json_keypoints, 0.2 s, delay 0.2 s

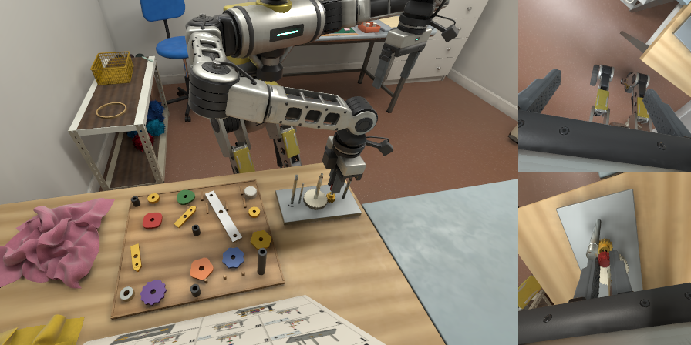R 470 -89 74, 0 0 -100, 92 -40 0, 15. L 362 178 256, 0 0 -100, 0 -100 0, 110. Base. Camera 741 -510 571, -59 40 -71, 54 84 2
{"right": {"points": [470.0, -88.5, 193.6, 454.5, -81.7, 73.5, 486.3, -95.6, 73.6]}, "left": {"points": [362.4, 177.8, 375.6, 362.5, 112.7, 255.7, 362.3, 242.7, 255.6]}, "base": [0.0, 0.0, 0.000]}

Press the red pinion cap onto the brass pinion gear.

{"right": {"points": [469.9, -88.5, 184.7, 461.1, -84.7, 64.7, 479.5, -92.7, 64.8]}}
